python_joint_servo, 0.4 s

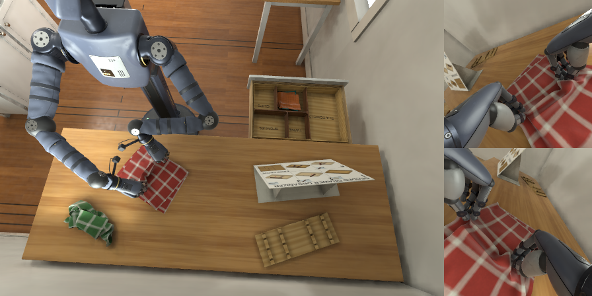R joints 73 8 -94 61 104 -44 -26, 565 100 171, -17 9 -98, 35 94 3, 0, tips 16 40 124, 23 51 126, 5 50 125, -12 47 121, -27 49 109. L joints 51 39 -76 125 24 -115 117, 443 176 200, 4 -2 -100, -70 -72 -2, 0, tips 15 -36 124, 22 -48 125, 4 -47 125, -13 -47 122, -28 -49 109. Torso joints 748. Base. Camera 681 488 1202, -30 0 -95, -5 100 1
right.servo_j([1.267, 0.145, -1.632, 1.058, 1.818, -0.760, -0.449])
right.gripper.move(0.000)
right.move_thumb(0.016, 0.040, 0.124)
right.move_index(0.023, 0.051, 0.126)
right.move_middle(0.005, 0.050, 0.125)
right.move_ring(-0.012, 0.047, 0.121)
right.move_little(-0.027, 0.049, 0.109)
left.servo_j([0.891, 0.676, -1.334, 2.177, 0.414, -2.011, 2.045])
left.gripper.move(0.000)
left.move_thumb(0.015, -0.036, 0.124)
left.move_index(0.022, -0.048, 0.125)
left.move_middle(0.004, -0.047, 0.125)
left.move_ring(-0.013, -0.047, 0.122)
left.move_little(-0.028, -0.049, 0.109)
torso.move(0.748)
base.move(0.000, 0.000, 0.000)

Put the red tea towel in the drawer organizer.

right.gripper.move(0.021)
right.move_thumb(0.015, 0.023, 0.124)
right.move_index(0.023, 0.071, 0.126)
right.move_middle(0.004, 0.072, 0.126)
right.move_ring(-0.013, 0.069, 0.124)
right.move_little(-0.030, 0.072, 0.110)
left.gripper.move(0.001)
left.move_thumb(0.016, -0.052, 0.118)
left.move_index(0.020, -0.038, 0.122)
left.move_middle(0.004, -0.044, 0.123)
